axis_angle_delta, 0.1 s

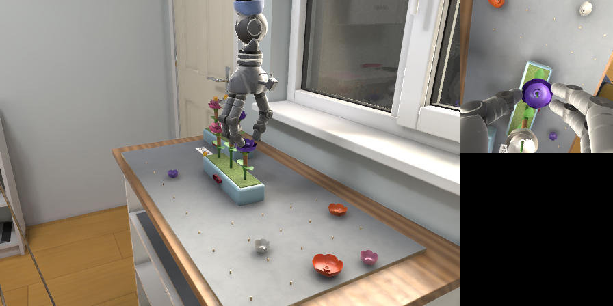R 718 -182 187, -3 -1 -100, -98 -18 3, 45, tips 0 -34 177, 15 34 178, -15 34 179. Base. Camera 262 -943 469, 44 83 -35, 88 -47 0

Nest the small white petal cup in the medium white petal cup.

position: 0.0 0.0 0.0; gripper: 5.2; thumb: 0.0 -0.4 0.0; index: 0.0 0.3 0.0; middle: 0.0 0.3 0.0
